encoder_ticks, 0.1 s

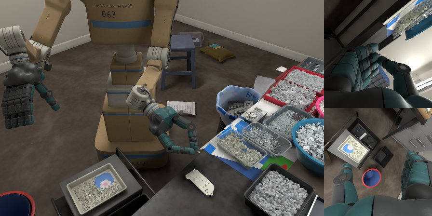R joints 36 27 101 38 -101 33, 643 -253 865, 43 22 -87, 89 -26 37, 156, tips 0 -96 181, 43 93 184, 14 93 184, -14 93 184, -43 93 184. L joints 40 -4 62 -65 -66 -54, 757 296 792, 62 70 -35, -46 69 57, 0, tips 0 10 178, 43 -9 182, 14 -9 182, -14 -9 182, -43 -9 182. Torso joints 411. Camera 1357 188 1457, -78 1 -63, 1 100 0
2457,2359,3193,2484,900,2423,156,0,-96,181,43,93,184,14,93,184,-14,93,184,-43,93,184,2500,2000,2752,1311,1292,1435,0,0,10,178,43,-9,182,14,-9,182,-14,-9,182,-43,-9,182,411

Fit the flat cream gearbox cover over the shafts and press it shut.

2457,2359,3193,2484,900,2423,156,0,-96,181,43,93,184,14,93,184,-14,93,184,-43,93,184,2528,2007,2728,1338,1256,1493,0,0,8,177,43,-8,182,14,-8,182,-14,-8,182,-43,-8,182,411
